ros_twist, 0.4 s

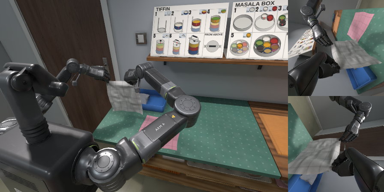R 611 -52 1053, 64 11 -76, -6 99 10, 0, tips 14 41 125, 21 53 126, 4 51 126, -13 47 122, -27 49 110. L 600 139 1054, 65 -4 -76, -5 99 -10, 0, tips 15 -47 125, 22 -56 127, 4 -54 125, -13 -47 122, -28 -49 109. Base. Camera -145 -432 1509, 77 32 -55, 34 -94 -7

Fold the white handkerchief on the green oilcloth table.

right_twist: {linear: {x: 0.000, y: 0.000, z: 0.000}, angular: {x: 0.00, y: 0.00, z: 0.00}}
right_gripper: {position: 0.000}
right_thumb: {thumb_x: 0.000, thumb_y: 0.000, thumb_z: 0.000}
right_index: {index_x: 0.000, index_y: 0.000, index_z: 0.000}
right_middle: {middle_x: 0.000, middle_y: 0.000, middle_z: 0.000}
right_ring: {ring_x: 0.000, ring_y: 0.000, ring_z: 0.000}
right_little: {little_x: 0.000, little_y: 0.000, little_z: 0.000}
left_twist: {linear: {x: 0.000, y: 0.000, z: 0.000}, angular: {x: 0.00, y: 0.00, z: 0.00}}
left_gripper: {position: 0.001}
left_thumb: {thumb_x: 0.000, thumb_y: 0.000, thumb_z: 0.000}
left_index: {index_x: 0.000, index_y: 0.000, index_z: 0.000}
left_middle: {middle_x: 0.000, middle_y: 0.000, middle_z: 0.000}
left_ring: {ring_x: 0.000, ring_y: 0.000, ring_z: 0.000}
left_little: {little_x: 0.000, little_y: 0.000, little_z: 0.000}
cmd_vel: {linear: {x: 0.000, y: 0.000}, angular: {z: 0.000}}
